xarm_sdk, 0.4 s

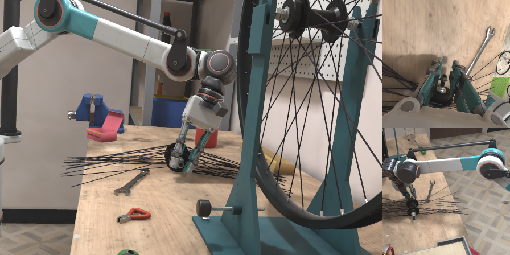R 792 125 42, -11 -37 -92, -73 -60 33, 23. Camera 1303 -673 275, -52 84 -15, 84 54 10
arm.set_servo_cartesian([792.4, 124.7, 42.4, 160.4, -11.4, -46.3])
arm.set_gripper_position(164)

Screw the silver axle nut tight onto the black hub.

arm.set_servo_cartesian([789.1, 121.6, 42.3, 193.9, -11.6, -52.9])
